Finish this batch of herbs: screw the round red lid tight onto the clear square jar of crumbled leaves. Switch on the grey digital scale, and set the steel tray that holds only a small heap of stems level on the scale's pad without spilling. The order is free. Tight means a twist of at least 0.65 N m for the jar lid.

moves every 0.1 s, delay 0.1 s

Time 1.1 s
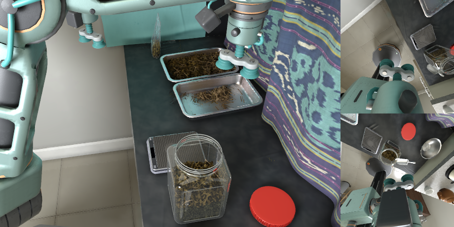C544 R526579362500600500581500441040e457532335 L448599420499600500581501442040e370539407

hold
R502505500500501500500
R505512500500503500500
R510526500500506500500
R516541499500510500500
R520552499500512500500
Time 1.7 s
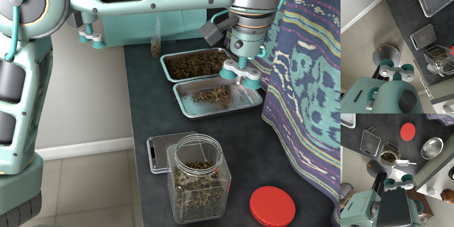C544 R530589361500600500575500434040e458535344 L448599420499600500581501442040e370539407

R523557499500513500500
R523558498500513500500
R523558497500513499500
R523558498500514499500
R523557499500514500500
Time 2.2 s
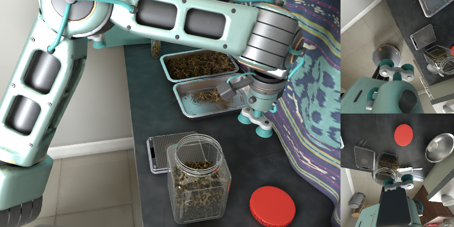C544 R542619360500600499558500418040e470546357 L448599420499600500581501442040e370539407

R522557499501513500500e530529512
R522558498501513499500
R523558498500513499500
R522558499500512500500
R521558499500511500500
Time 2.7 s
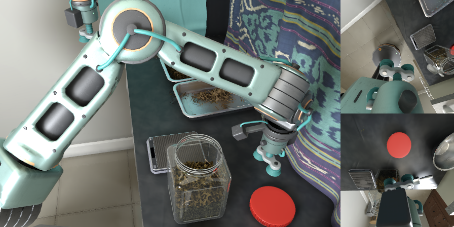C544 R554649359499600499538500407040e486563360 L448599420499600500581501442040e370539407

R521558499501510500500
R520555500501508499500
R517549500501505499500
R512537500
R507524500
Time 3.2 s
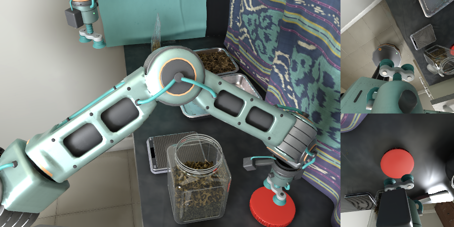C544 R563676358499600500527500404040e499581358 L448599420499600500581501442040e370539407

R504512500500501499500
R501505501
hold
hold
hold
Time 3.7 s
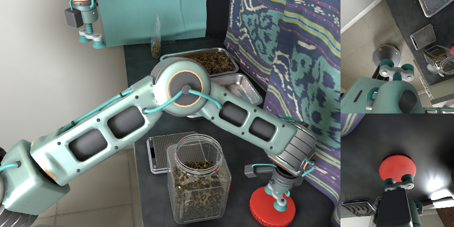C544 R564679358500600500526500403040e500584358 L448599420499600500581501442040e370539407

hold
R500504500
R500509500
R501515499500499501500
R501518499
R500518500
R500514500500500500460
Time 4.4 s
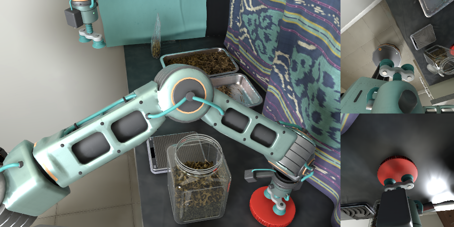C544 R565686358499600500527500404040e502589357 L448599420499600500581501442040e370539407

R500509500
R500506500
hold
hold
hold
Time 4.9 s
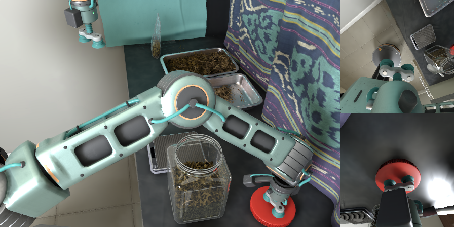C544 R565689358500600500527500404000e503591357 L448599420499600500581501442040e370539407

hold
Re500496496
Re502491489
Re503486482
Re504486479
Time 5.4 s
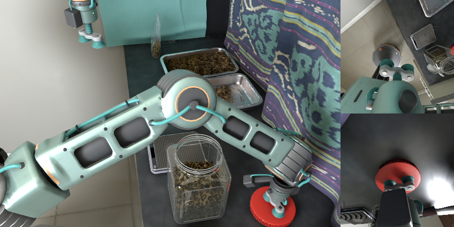C544 R565689358499600500527500404000e503588353 L448599420499600500582501442040e370539407

R501501500500500499500e505489480
Re505492479
Re505495479
R500499500e505497482
R500491500e501492487
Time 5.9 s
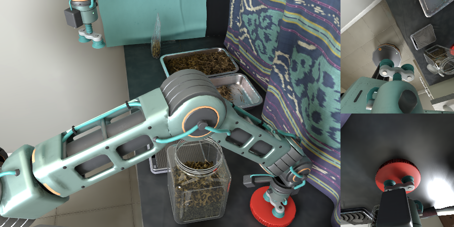C544 R565689358499600500527500404000e506584343 L448599420499600500582501442040e370539407

R501479500e496485493
R500461500500499500500
R498447501500496500500
R495440501500489500500
R492439501500481500500
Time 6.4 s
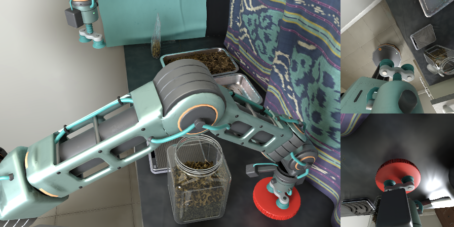C544 R564672358500600500531500405000e500570339 L448599420499600500582501442040e370539407

R488440501500469500500
R484442502499459500500
R482448502499453500500
R480455502499451500500
R480460502499450500500
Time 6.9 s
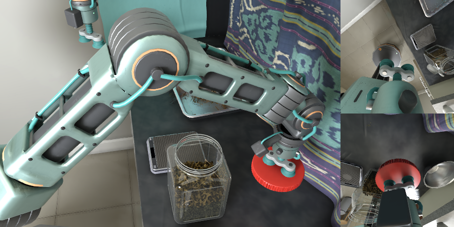C544 R557642359501600501582500443000e484552342 L448599420499600500581501442040e370539407

R479464503499450500500
R477469503499449500500
R474475503500450500500
R472483503500450500500
R469489503499450499500
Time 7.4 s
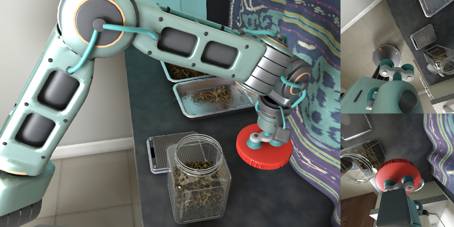C544 R545626361501600501596499529000e469542348 L448599420499600500582501442040e370539407

R467496504499450499500
R465500504499449500500
R464503504499449500500
R463504503499450500500
R464504503498450499500
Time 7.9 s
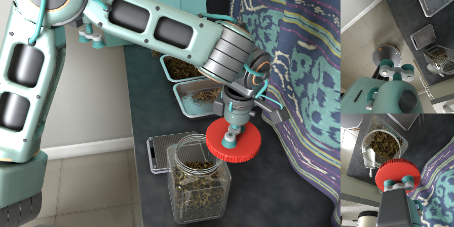C544 R527625363502600500535499594000e453540361 L448599420499600500582501442040e370539407

R466505503498451499500
R471509503499455500500
R479512502499462500500
R489514501499473500500
R496513500499483500500
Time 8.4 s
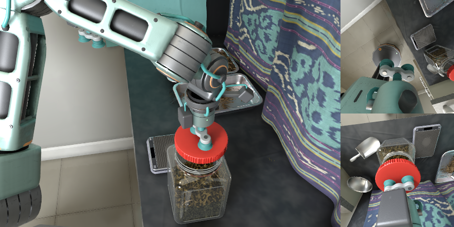C544 R512629365503600500459501591000e442543371 L448599420499600500582501442040e370539407

R499508500
R500503500500498500500
hold
hold
R501502499503500495500
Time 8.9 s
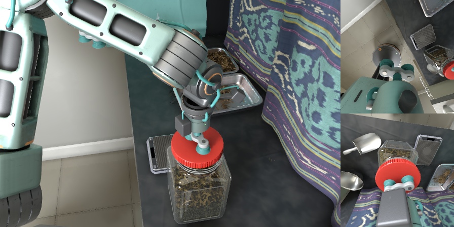C544 R511632365503600500450502587000e443544372 L448599420499600500581501442040e370539407

R501505499506500491500
R500506499505500492500
R500506500e498504506
R503504502e503505506
R505503503
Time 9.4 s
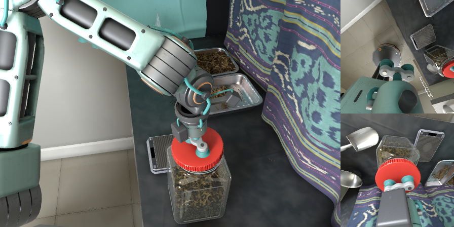C544 R512634364512599505450501587000e441545374 L448599420499600500581501442040e370539407

R505502502498500503500
R502503500497500506500
R501505500496500507500
R500507500496500507500
R499509500498500505500
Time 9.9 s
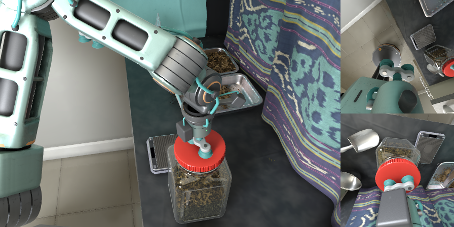C544 R513636365504600501450501587000e446546374 L448599420499600500581501442040e370539407

R499509500499500503500
R499505499
hold
R500503499501500501500
hold
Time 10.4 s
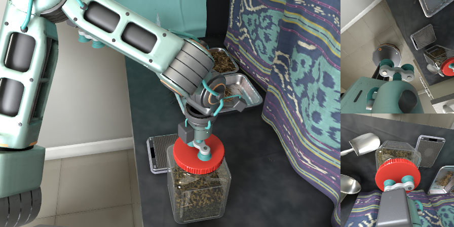C544 R513638365501600499450501587000e448547374 L448599420499600500582501442040e370539407

hold
hold
R500504500501504501500
R500507499501512501500
R500510499501522501500
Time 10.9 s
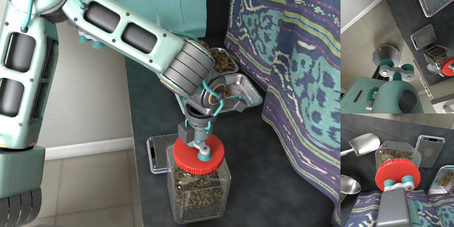C544 R513638365501600499453501588000e448547374 L448599420499600500581501442040e370539407

R500512499501533501500
R500513499501543501500
R500513499501552501500
R500514499501557501500
R500514499502559501500
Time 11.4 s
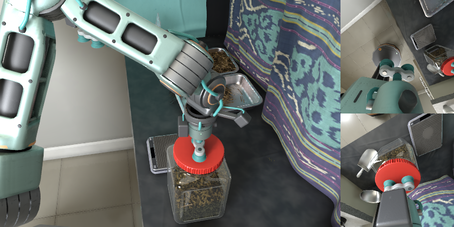C544 R513639365501600499521501598000e449544370 L447599420499600500581501442040e370539407

R500514499502559501500
R500514499501560500500
R500514499501560500500
R500514499502559500500
R500514499501559500500
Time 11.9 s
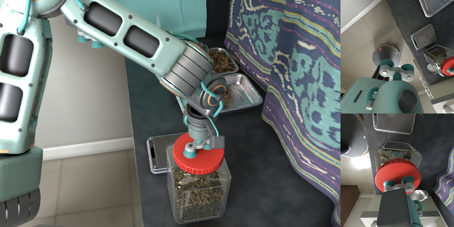C544 R513639365500600499595500531000e450541364 L447599420499600500581501442040e370539407

R500514499501559500500
R500514499501560500500
R500514499501560500500
R500514499500559500500
R500514499500559500500
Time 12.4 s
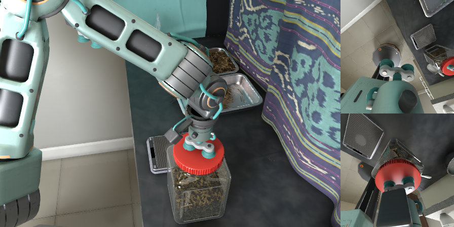C544 R513640365500600500575500434000e452538358 L447599420499600500582501442040e370539407

R500514499500560500500
R500514499500559500500
R500514499500559500500
R500514500500560500500
R500514500500560500500
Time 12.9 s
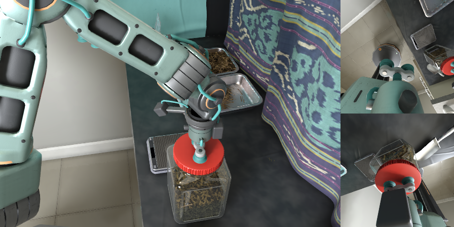C544 R513640365500600499480499402000e455536350 L447599420499600500582501442040e370539407

R500514500501559500500
R500514500501559500500
R501514500500559500500
R501514500500560500500
R501514500501560500500
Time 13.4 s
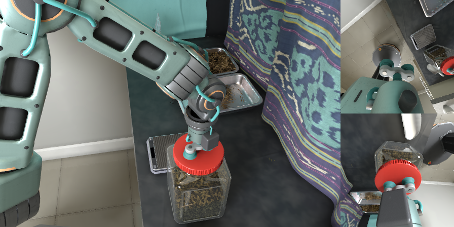C544 R512641365500600500405500467000e458535343 L447599420499600500582501442040e370539407

R501514499501559501500
R501515499500559501500
R501515499500559501500
R501514499501560501500
R502514499501548501500
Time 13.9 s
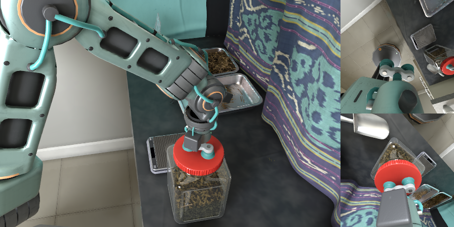C544 R512641365500600500424500565000e462535336 L447599420499600500582500442040e370539407

R502515499500527501500
hold
hold
R502516499
R502516499500503500500
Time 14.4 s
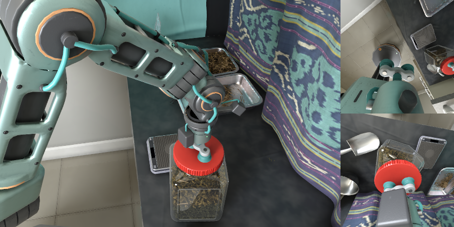C544 R512641365500600500448500586000e466536329 L447599420499600500581500442040e370539407

hold
R502515499
R504502500500500500500
hold
R503503500
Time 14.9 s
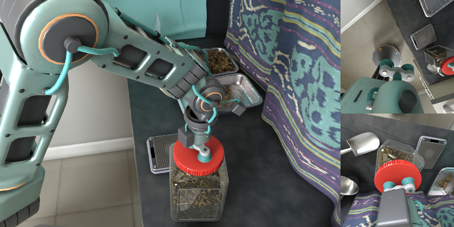C544 R513641365500600500448500585000e466536328 L448599420499600500582501442040e370539407

hold
hold
R500503500500500500530
R500502499
R500500499
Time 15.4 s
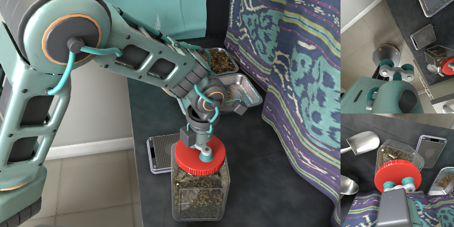C544 R513641365500600500448500586000e467536328 L448599420499600500581501442040e370539407

R500497499
R500491499
R499484501500497500500
R493479508500484500500
R486478516500470500500
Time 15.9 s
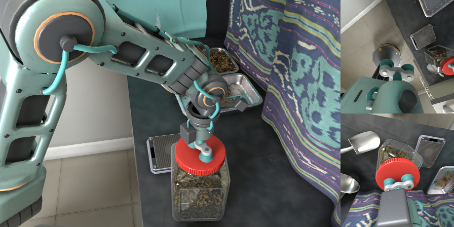C544 R513636366500600500445500583040e462534327 L448599420499600500581501442040e370539407

R481486522499459500500
R479494526500453500500e482495521
R479500526500451500500
R479501526500451500500
R478503526500451500500
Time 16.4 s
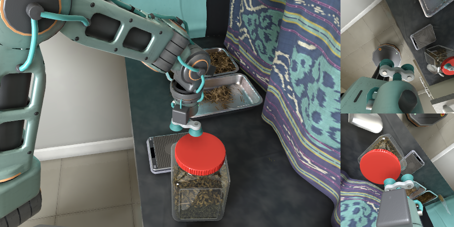C544 R503631378500600499402501521040e453531337 L448599420499600500582501442040e370539407

R478505526500451500500
R478511527500451501500
R478518527500451501500
R477526528500451500500
R476533529500451500500
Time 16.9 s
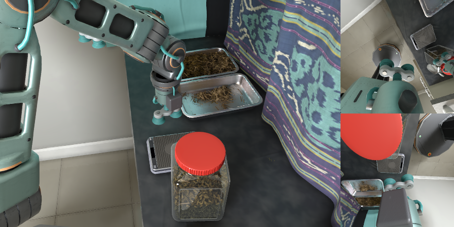C544 R492637392500600499422500438040e448534351 L448599420499600500582501442040e370539407

R475541530501452501500
R475547530501453501500e497524546
R477553528501456500500
R480554524501461500500
R485553517500472500500
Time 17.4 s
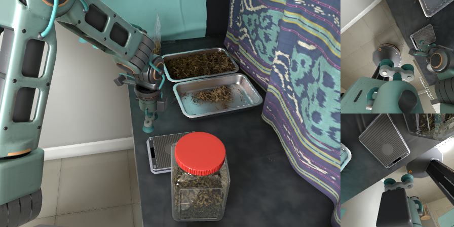C544 R481661408500600500494500400040e448547374 L448599420499600500581501442040e370539407

R491547510501483500500
R496535504501493500500
R499521501501498500500
R500510500
hold
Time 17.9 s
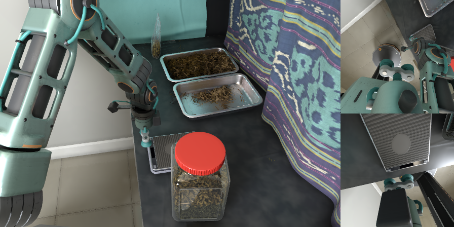C544 R477679412500600500516500401040e451557384 L448599420499600500581501442040e370539407

R500500499
hold
hold
hold
R501503501
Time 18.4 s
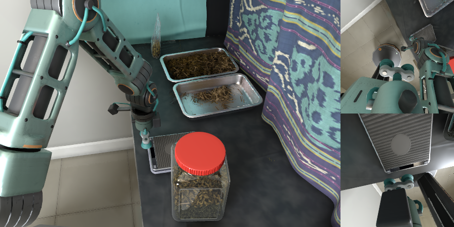C544 R477679411500600500516500401040e451557384 L448599420499600500582501442040e370539407

R502508501
R502513501
R502516501
R501516501
R500514501
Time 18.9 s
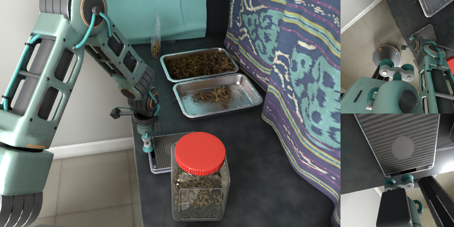C544 R478686412500600500516500401040e454562387 L448599420499600500581501442040e370539407

R500510500
R500506500
R500503500
hold
hold
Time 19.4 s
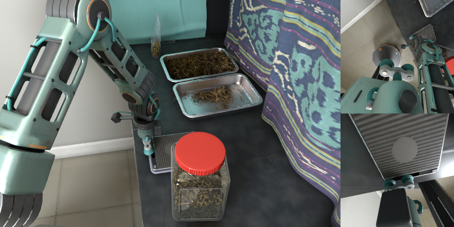C544 R478689412500600500516500401040e454565388 L448599420499600500581501442040e370539407

R500502500
R500503500
R500504500
R500504499
R501504499
hold
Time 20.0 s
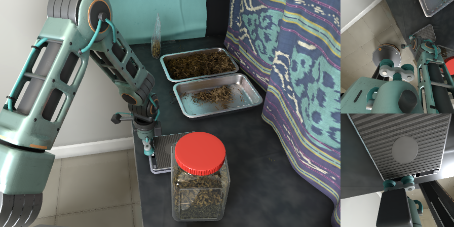C544 R478690412500600500516500401040e455566389 L448599420499600500582501442040e370539407

R501502500
hold
hold
R501493500
R501482500
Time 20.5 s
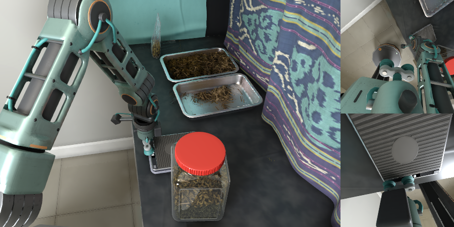C544 R478689412501600500516500401040e454565388 L448599420499600500581501442040e370539407

R501467500500499501500
R503457502500497501500
R513459513500488500500
R525470525499478500500
R535485535499470500500
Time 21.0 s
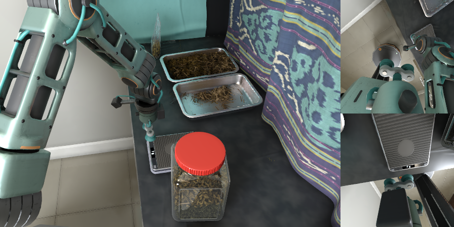C544 R483671417500600500531500405040e451555382 L448599420499600500581501442040e370539407

R540496539500466500500
R541501540500465500500
R540501540500465500500
R539501540501465500500
R540502540501464500500
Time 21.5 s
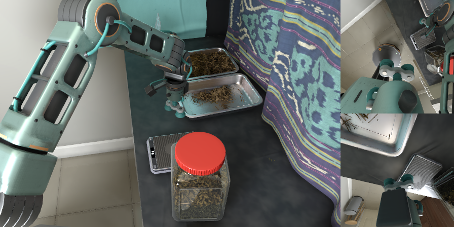C544 R505670437499600499581500441040e462571389 L448599420499600500581501442040e370539407

R541502540501464500500
R540503540501465500500
R535508534501470499500
R528514527501476499500
R516516515501486500500
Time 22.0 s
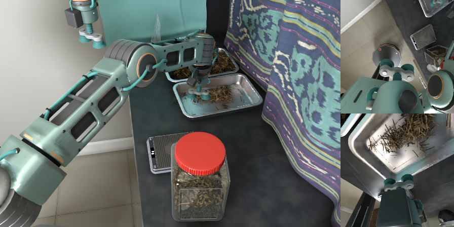C544 R523673455500600498600500494040e478603391 L448599420499600500581501442040e370539407

R507515506
R501508502
R499503501501500499500
hold
R500500500
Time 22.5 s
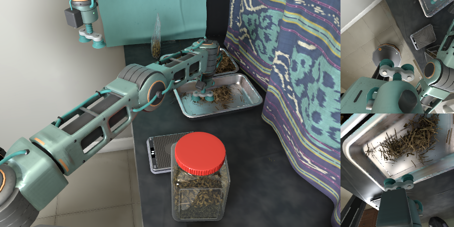C544 R525677456500600499600500499040e479611391 L448599420499600500581501442040e370539407

R500501500
R500507500
R500514500501501500500
R500523501
R500528501
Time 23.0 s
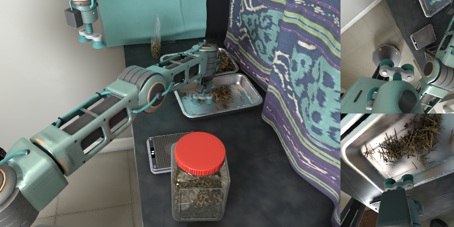C544 R525682456500600500600500498040e480615391 L448599420499600500582501442040e370539407

R499528500
R500522500501500500460
R500514500
R500509500
hold
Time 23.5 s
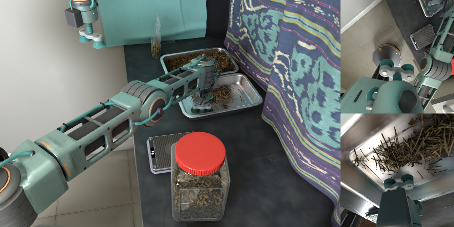C544 R525692456500600500600500498000e479624390 L448599420499600500581501442040e370539407

R500503500
hold
hold
Re499497501
Re498494503
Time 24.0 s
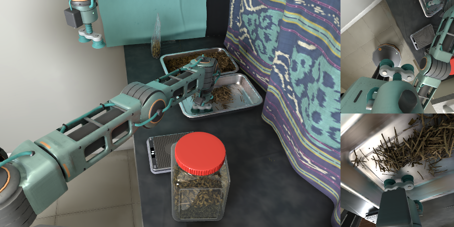C544 R525692456500600501600500498000e479624390 L448599420499600500581501442040e370539407

Re497491504
Re496490504
R500499501
R500493501499500500500
R500481500
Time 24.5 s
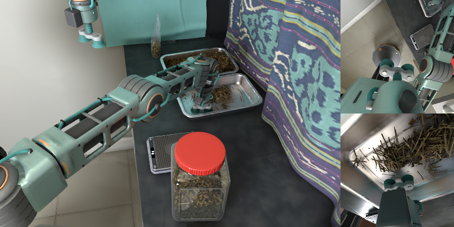C544 R525692457500600500600500498000e478620392 L448599420499600500582501442040e370538408

R499467498
R493465491
R485473479501501500500
R479482469
R475490461500502500500
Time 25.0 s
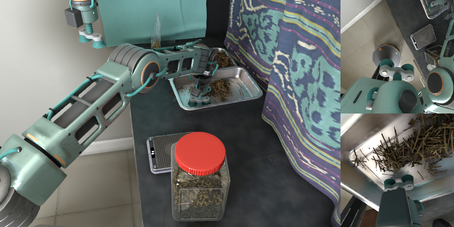C544 R520679449499600500600501497000e475592391 L448599420499600500582501442040e370538408

R472496456
R471499455500502500500e484456487
R470499456e485462486
R471499455500501500500e485467487
R471499456499501500500e485470488
